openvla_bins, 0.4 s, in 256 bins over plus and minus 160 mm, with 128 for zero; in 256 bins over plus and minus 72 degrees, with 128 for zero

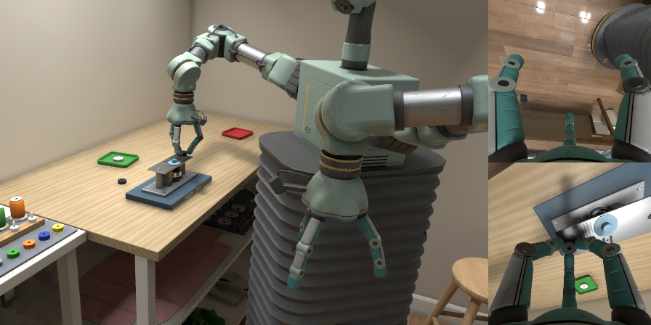R -186 -37 1337, -7 93 36, -96 3 -26, 22, tips 0 -19 146, 16 9 146, -17 9 146. L 128 153 694, -6 93 35, -29 -35 89, 142, tips 0 82 147, 71 -41 147, -71 -41 147. Base. Camera 555, 6 -93 -35

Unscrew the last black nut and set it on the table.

128 128 128 123 206 157 50 128 126 128 130 130 128 126 130 129 128 128 128 128 128 128 255 128 128 128 128 128 128 128 128 128 128 128 128
